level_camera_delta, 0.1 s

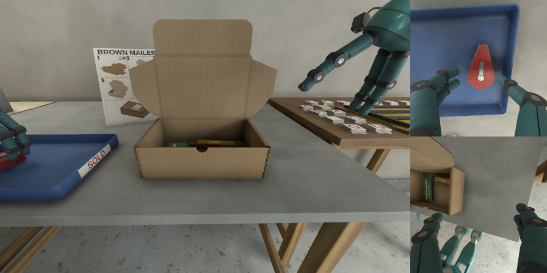R 251 58 293, -34 93 16, 94 31 17, 126, tips 0 -75 145, 12 75 147, -12 74 147. L -459 177 291, -1 100 1, -100 -1 9, 69, tips 0 44 145, 12 -42 147, -12 -43 146. Base. Head 0 26. Camera 219, 0 44 90, 100 0 0

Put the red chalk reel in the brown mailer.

Rt500501500i500500500m500500500 L500507500500500500501t500500500i500499500m500500500 E499500
